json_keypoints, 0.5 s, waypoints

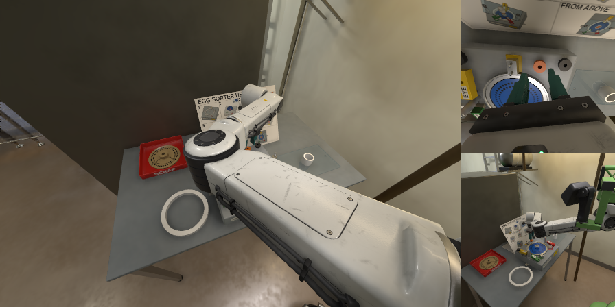R 894 -178 948, -1 0 -100, 5 -100 0, 40. Base. Camera 509 154 1443, 57 -35 -75, -52 -85 0
{"arm": {"points": [895.4, -177.9, 1068.1, 892.9, -148.2, 948.1, 896.0, -208.0, 948.1]}, "base": [0.0, 0.0, 0.000]}

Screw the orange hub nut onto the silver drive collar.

{"arm": {"points": [901.8, -182.1, 1058.1, 899.6, -152.4, 938.1, 902.9, -212.2, 938.1]}, "base": [-0.7, 0.2, 0.000]}
